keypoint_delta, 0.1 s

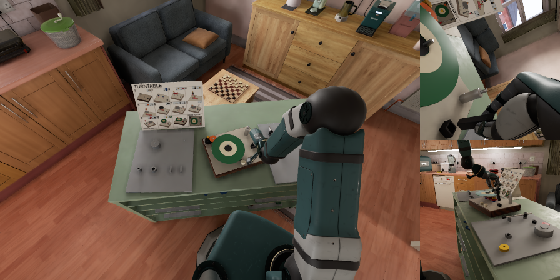R 237 758 474, 28 90 32, -30 -24 92, 1, tips 16 34 125, 16 57 126, 6 45 66. Base. Head 32 58. Camera 903, 0 85 53, 100 0 0

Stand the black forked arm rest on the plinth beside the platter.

R498511496504495509505497501t501507498i501492498m500500500 E501500
